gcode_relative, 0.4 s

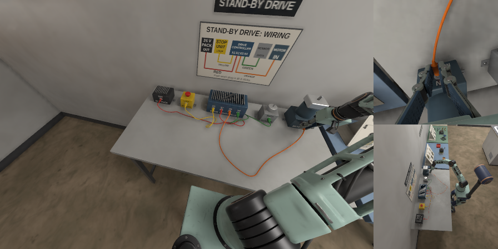R 591 -408 62, 34 1 -94, 0 100 1, 13. Base. Camera -8 154 643, 59 16 -79, 25 -97 0

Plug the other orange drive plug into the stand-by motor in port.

G91 G1 X3.8 Y2.0 Z-0.2 A-0.2 B-0.7 C0.1 S0.1
